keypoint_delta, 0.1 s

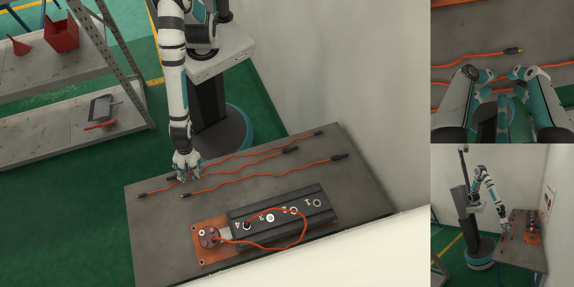R -192 944 336, -4 95 -30, -68 19 71, 41, tips 0 -28 147, 27 -9 147, 17 23 147, -17 23 147, -27 -9 146. Base. Camera 1828, -8 89 45, 100 9 0

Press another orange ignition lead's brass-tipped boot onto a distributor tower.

R503507481502504505503504517t500500500i500500500m500500500r500500500l500500500
